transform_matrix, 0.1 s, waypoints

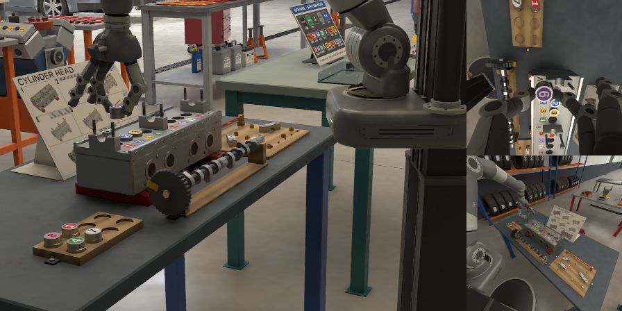R 650 16 248, 6 -2 -100, 90 -43 6, 27, tips 0 -27 175, 30 103 173, 0 23 177, -30 96 176. Base. Camera 327 1646 614, 3 -96 -29, -100 -3 -1
matrix: 0.432 0.900 0.057 0.650 0.902 -0.432 -0.020 0.016 0.007 0.060 -0.998 0.248; gripper: 0.027; thumb: 0.000 -0.027 0.175; index: 0.030 0.103 0.173; middle: 0.000 0.023 0.177; ring: -0.030 0.096 0.176
base: 0.000 0.000 0.000

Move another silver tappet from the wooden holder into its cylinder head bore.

matrix: 0.438 0.898 0.047 0.624 0.899 -0.437 -0.023 -0.095 0.000 0.052 -0.999 0.258; gripper: 0.013; thumb: 0.000 0.004 0.161; index: 0.030 0.101 0.174; middle: 0.000 -0.025 0.149; ring: -0.030 0.095 0.176
base: 0.000 0.000 -0.001
